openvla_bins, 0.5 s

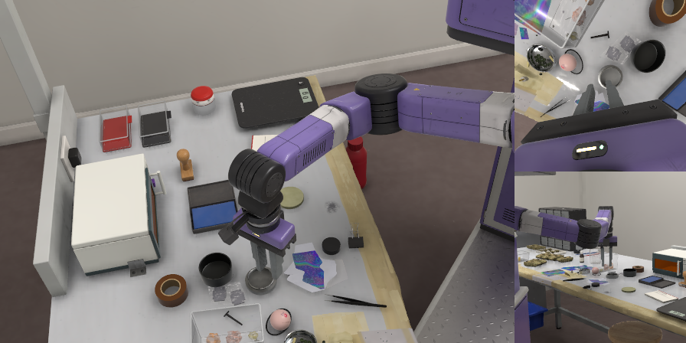R 24 190 1235, 9 70 71, -81 -36 46, 26. Camera 1080, -10 -70 -71

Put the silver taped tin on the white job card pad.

129 140 141 128 127 127 60
